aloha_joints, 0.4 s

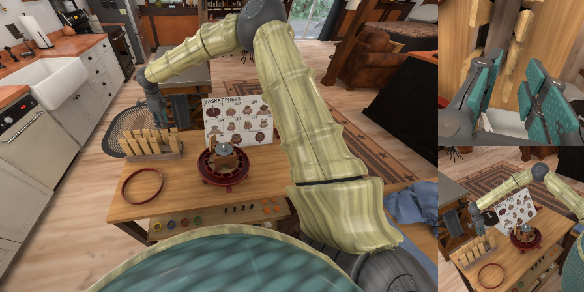R joints 119 9 47 81 -50 -63 -25, 837 39 204, 0 1 -100, 97 -25 0, 30. Torso joints 675. Base. Camera 126 -27 705, 65 -23 -72, -33 -94 0
[2.081, 0.162, 0.814, 1.408, -0.880, -1.092, -0.442, 0.27, 0.675, 0.000, 0.000, 0.000]

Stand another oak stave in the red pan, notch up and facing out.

[2.067, 0.156, 0.803, 1.406, -0.887, -1.075, -0.441, 0.27, 0.675, 0.000, 0.000, 0.000]
